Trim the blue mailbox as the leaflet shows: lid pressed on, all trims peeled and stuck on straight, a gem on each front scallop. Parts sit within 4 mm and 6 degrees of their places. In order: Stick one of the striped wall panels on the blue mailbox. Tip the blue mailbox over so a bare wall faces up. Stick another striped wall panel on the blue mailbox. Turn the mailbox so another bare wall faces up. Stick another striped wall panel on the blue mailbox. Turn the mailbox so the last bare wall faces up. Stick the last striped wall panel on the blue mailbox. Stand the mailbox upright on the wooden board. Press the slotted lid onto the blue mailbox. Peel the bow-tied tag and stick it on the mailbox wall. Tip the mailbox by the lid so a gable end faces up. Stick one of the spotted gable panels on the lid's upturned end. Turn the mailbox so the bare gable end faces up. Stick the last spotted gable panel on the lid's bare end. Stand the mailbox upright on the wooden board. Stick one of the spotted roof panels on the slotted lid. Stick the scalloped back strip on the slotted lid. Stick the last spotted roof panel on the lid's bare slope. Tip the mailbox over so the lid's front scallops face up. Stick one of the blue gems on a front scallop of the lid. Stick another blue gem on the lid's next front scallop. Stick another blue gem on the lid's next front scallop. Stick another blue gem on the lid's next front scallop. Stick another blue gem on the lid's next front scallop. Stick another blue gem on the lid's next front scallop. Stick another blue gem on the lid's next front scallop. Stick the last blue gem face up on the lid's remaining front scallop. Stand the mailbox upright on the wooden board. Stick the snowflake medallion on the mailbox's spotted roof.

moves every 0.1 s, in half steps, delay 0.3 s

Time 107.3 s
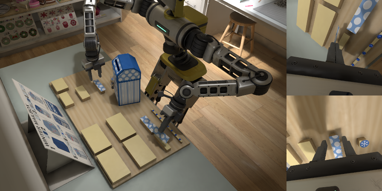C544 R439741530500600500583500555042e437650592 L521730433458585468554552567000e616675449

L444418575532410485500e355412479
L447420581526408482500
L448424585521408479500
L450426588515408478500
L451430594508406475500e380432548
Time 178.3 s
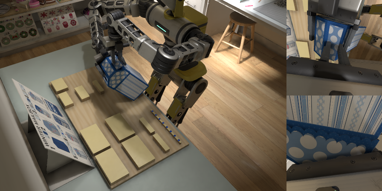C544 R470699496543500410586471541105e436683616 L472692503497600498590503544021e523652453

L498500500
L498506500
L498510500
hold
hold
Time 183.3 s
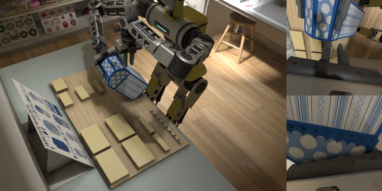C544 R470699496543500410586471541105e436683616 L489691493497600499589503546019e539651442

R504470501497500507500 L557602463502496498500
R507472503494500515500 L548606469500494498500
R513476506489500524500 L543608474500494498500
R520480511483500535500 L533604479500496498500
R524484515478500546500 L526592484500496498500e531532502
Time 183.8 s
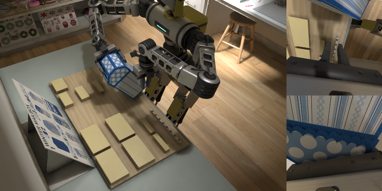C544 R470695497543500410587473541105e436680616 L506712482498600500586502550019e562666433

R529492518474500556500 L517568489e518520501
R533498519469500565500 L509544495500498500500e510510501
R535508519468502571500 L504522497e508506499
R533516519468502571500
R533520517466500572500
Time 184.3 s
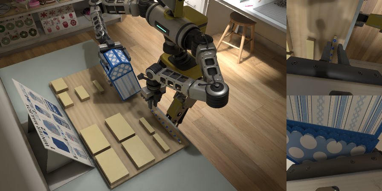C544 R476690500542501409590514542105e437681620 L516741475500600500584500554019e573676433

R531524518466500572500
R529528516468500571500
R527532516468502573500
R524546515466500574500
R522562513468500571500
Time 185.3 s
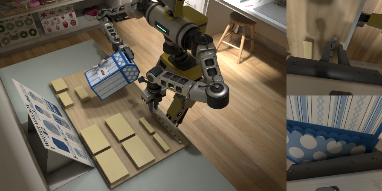C544 R491708508539500408495600498105e447705627 L516744475500600500584500554019e574677433

R503512504494500515500
R502504500497500507500
R500500500498500502500
R500498500
hold
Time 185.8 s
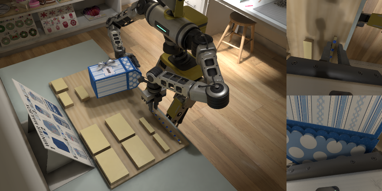C544 R493720510539500408465592485105e457716631 L516744475500600500584500554019e574677433

hold
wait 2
L500508500
L500518500
L500522500
L498520500
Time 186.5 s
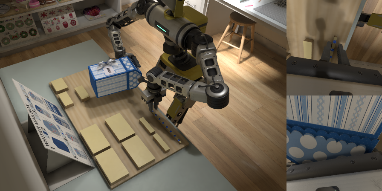C544 R493720510539499408464592484105e458717631 L516744475500600500584500554019e574677433

L498512500
L500504500500500500489
hold
hold
hold
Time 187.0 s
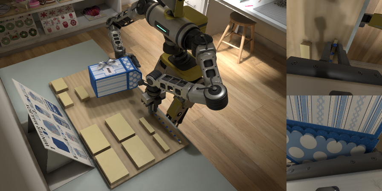C544 R493720510539499408464592484105e458717631 L516748475500600500584500554019e573679433

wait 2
L500496500
L500488500
L500478500
L496456503
L495434507500502500500
L488410514500504500500
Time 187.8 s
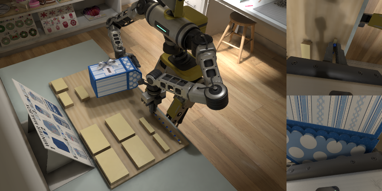C544 R493720510539499408464592484105e458717631 L516746475500600500584500554009e573679433

L483394521500506500500
L476386530500508500500e456444500
L467388539500508500500
L457396549500508498500
L448406560502508498500
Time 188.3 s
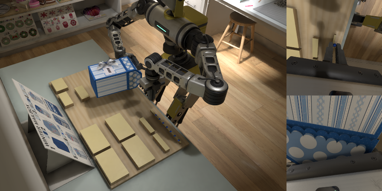C544 R493720510539499408464592484105e458717631 L513724479499600500586501552009e570672433

L438422572502506500500
L429440583500506500500
L424464590500508500500e388458561
L423482592500508500500
L425498584500506502500
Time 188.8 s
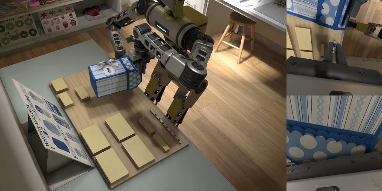C544 R493720510539499408464592484105e458717631 L500699494500600500589500546009e548657438

R500500500 L434510574500506502500
L452516556
L469514535
L484510516
L495504505
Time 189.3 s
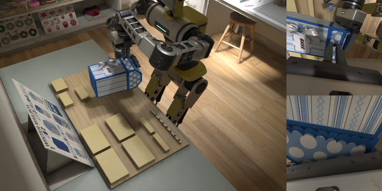C544 R493720510539499408464592484105e458717631 L482696515500600499591500540009e521650455

hold
hold
L500500500502502500500
hold
L500500500500500500500
hold
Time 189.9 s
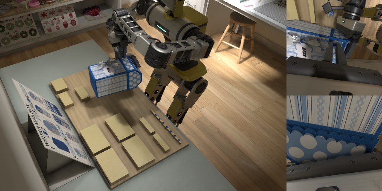C544 R493720510539499408464592484105e458717631 L478698520500600500592500540009e516651459

hold
L500506498
L500512498498498500500
L500516500
L502516500
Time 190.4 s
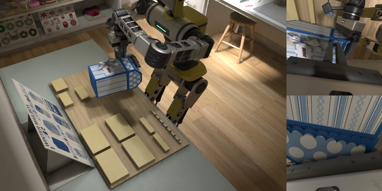C544 R493720510539499408464592484105e458717631 L478698520500600500592500539009e516651459

hold
L500502500500498500510
hold
hold
hold
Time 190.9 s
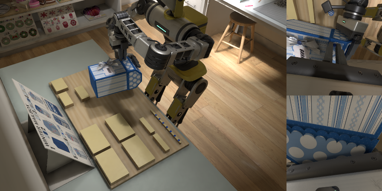C544 R493720510539499408464592484105e458717631 L478701520500600499591501540011e516652459

hold
L500494500
L502488500
L511492504
L517502508
L515508506
L509508505
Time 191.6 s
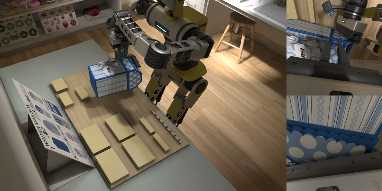C544 R493720510539499408464592484105e458717631 L479700520500600499591501541019e516651459

L504506501
hold
hold
L502504502
hold
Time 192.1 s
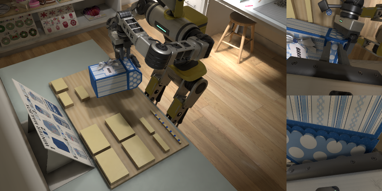C544 R494720510539499408464592484105e458717631 L481701521499600499591501541020e517651459

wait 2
L504496499
L507486495
L517474477
L530466459500498500500
L547476436500496500500
L559492421500494500500
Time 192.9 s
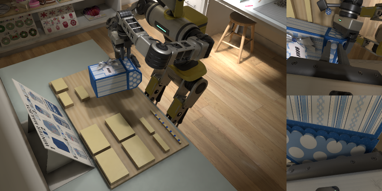C544 R493720510539499408464592484105e458717631 L482700521500600499591501541019e517651458

L568518409500494498500e597520429
L569540407500494498500
L568558411500494500500
L564570416500494500500
L559580423500492498500
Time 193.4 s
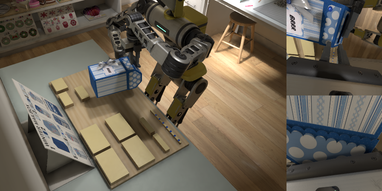C544 R493720510539499408464592484105e458717631 L495696503499600499590501544019e535652444

L554590429500492498500
L549598436500494500500
L542602443500494500500
L534600455500494500500e566534507
L525592466500496500500e544524508
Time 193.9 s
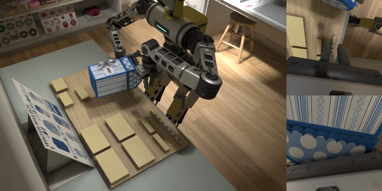C544 R493720510539499408464592484105e458717631 L511716481500600500586500550019e565667433

L517568477498496500500
L510544486
L505522495
hold
L500500500
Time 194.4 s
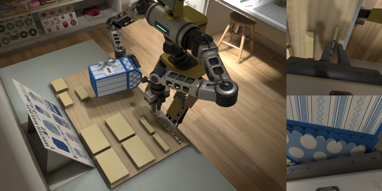C544 R493720510539499408464592484105e458717631 L520741470500600500584500554019e582676434

hold
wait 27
L500508500
L498516500
L498522502
L500520502
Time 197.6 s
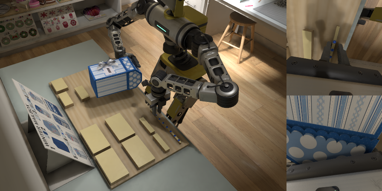C544 R493720510539499408464592484105e458717631 L521744469500600499584501555019e582676434

L500512500
L500504500500500500488
L500502500
hold
hold
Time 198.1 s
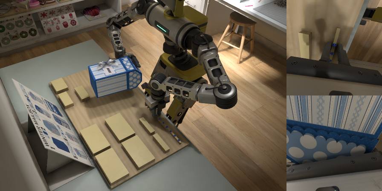C544 R493720510539499408464592484105e458717631 L520748469500600500584501555019e582678434

hold
L500500500
L500496500
L500490500
L498478502
L495456507
L490434512500502500500
L481414521500504500500
Re498500500 L472400532500506500500e450462493
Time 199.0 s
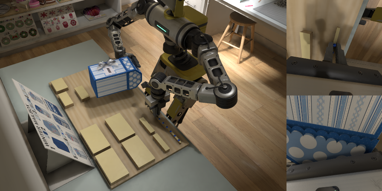C544 R493720510539499408464592484105e458717631 L520746469500600499584501555009e582677434

L464396544500506498500e430454494
L455398551500506498500e409454501
L446406560500506500500e400448509
L439414570500506500500
L434422576500506500500
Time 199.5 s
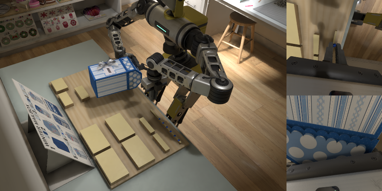C544 R493720510539499408464592484105e458717631 L515725475499600499586501552009e572669433

L431434581500508500500
L428450585500508500500
L426466586500506500500
L429486581500506500500
L438504572500506502500e430486559
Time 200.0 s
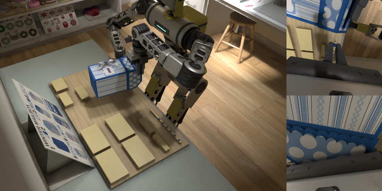C544 R493720510539499408464592484105e458717631 L498700495500600499589501546009e542655440

L455514551
L472516530502502502500
L486512514
hold
hold
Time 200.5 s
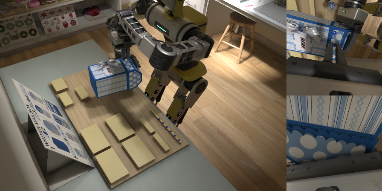C544 R493720510539499408464592484105e458717631 L482696514500600498591501541009e520650456

hold
hold
hold
hold
L500506500
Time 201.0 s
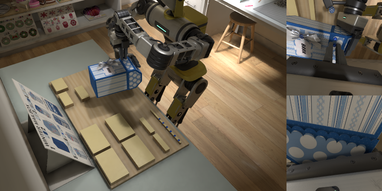C544 R493720510539499408464592484105e458717631 L479698517500600499591501541009e518651457

L500512500500502500500
L500516500
L500514500
L500510500
L500504500500500500510
hold
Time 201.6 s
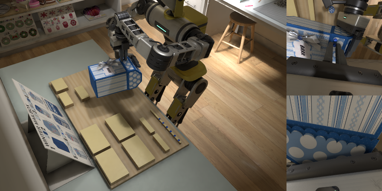C544 R493720510539499408464592484105e458717631 L479701517500600499592501540009e518652457

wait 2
L500500500
L500494500
L500488502
L509492505
L517500508
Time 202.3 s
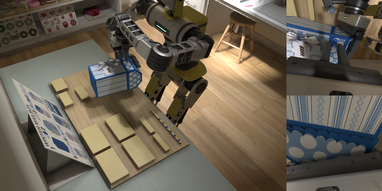C544 R493720510539499408464592484105e458717631 L479701517500600499592501540019e518653457

L517506506
L509510505
L504508501
hold
hold
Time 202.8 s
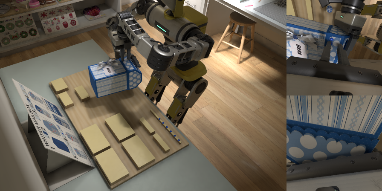C544 R493720510539499408464592484105e458717631 L482700518500600499592501540019e519652457

hold
hold
L504496499
L507488495
L517478477
L530472459500498500500
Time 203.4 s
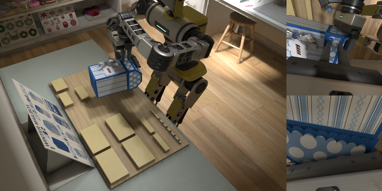C544 R494720510539499408465592484105e458717631 L482701518499600499592501540020e519652456

L549484436500494500500
L561502418500492500500
L568526409500494498500
L569546409500494498500
L568564413500494498500e614546449
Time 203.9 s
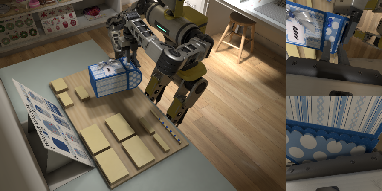C544 R493720510539499408464592484105e458717631 L489696510499600499591501542019e527651449

L564572416500492498500e619546460
L561578420500492500500
L557584423500494500500
L554590429500494500500
L551592434500494500500
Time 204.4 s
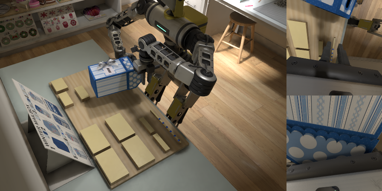C544 R493720510539499408464592484105e458717631 L507709486500600500588500548019e557662434

L544590443500494500500
L534584455498494498500
L522564470498496498500
L514542482500498500500
L507520491
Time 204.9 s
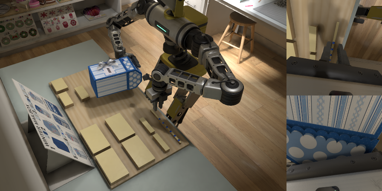C544 R493720510539499408464592484105e458717631 L522736466500600500585500553019e586674434

hold
L500500500
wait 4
L500508500
L498518500
L498522500
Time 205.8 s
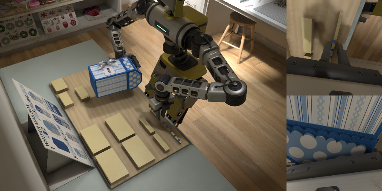C544 R493720510539499408464592484105e458717631 L525744463500600500584500554019e590676436

L498520502
L500512500
L500504500500498500489
hold
hold
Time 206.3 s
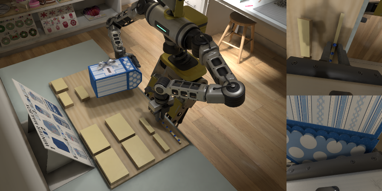C544 R493720510539499408464592484105e458717631 L524748463500600500584500554019e589677435

hold
L500500500500502500497
hold
L500496500
L498488500
L498478502
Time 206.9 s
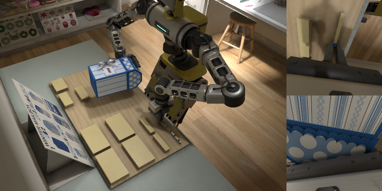C544 R493720510539499408464592484105e458717631 L524748463500600500584500554009e589677435

L493460509
L486438516500502500500
L474418530500504500500e462476489
L464406544500506500500e439470485
L453404553500506500500e414464490
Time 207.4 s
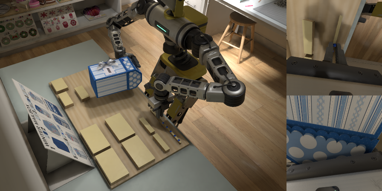C544 R493720510539499408464592484105e458717631 L523741464500600500584500554009e589676435

L447408562500506500500
L441412567500508500500
L436418574500508500500
L433426579500506500500
L431434581500506500500
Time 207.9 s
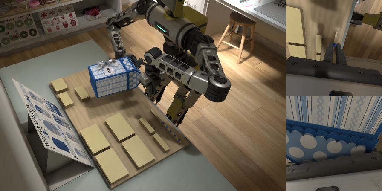C544 R493720510539499408464592484105e457717631 L512717478499600500587501549009e571668433

L427444583500508500500e388454549
L426458586500508500500e394458560
L431478581500506500500e408474560
L440496572502506500500e424486558
L453506553
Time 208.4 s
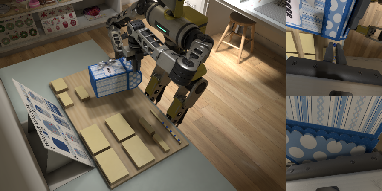C544 R493720510539499408464592484105e458717631 L495699497500600499590501544009e539656441

L471512535500502502500
L486510514
hold
hold
L500500500
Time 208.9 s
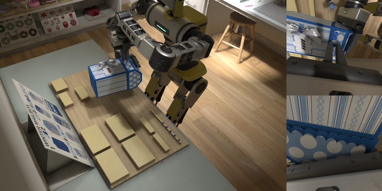C544 R493720510539499408464592484105e458717631 L481698514501600499592500540009e521651455

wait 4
L500506500
L500512500
L500516500
L502514500
L502508498
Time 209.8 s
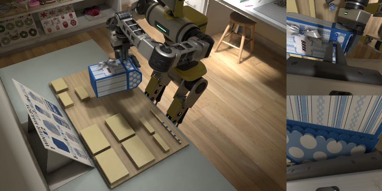C544 R493720510539499408464592484105e458717631 L481699514500600499592500540009e520652455

L500502498500500500510
hold
hold
hold
hold
